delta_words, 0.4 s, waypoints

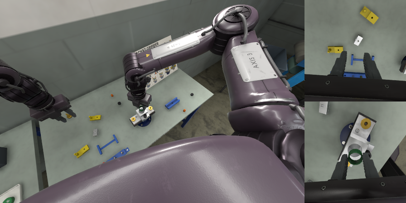R -61 505 288, 0 100 1, 92 1 -39, 29. L -395 446 199, 1 100 1, 80 -1 60, 33. Base. Camera 678, 0 84 54, 100 0 0

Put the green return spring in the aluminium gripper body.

R right 1 down 3 away 1 tipaway 0 close 29 L right 2 away 3 tipaway 0 B500500500
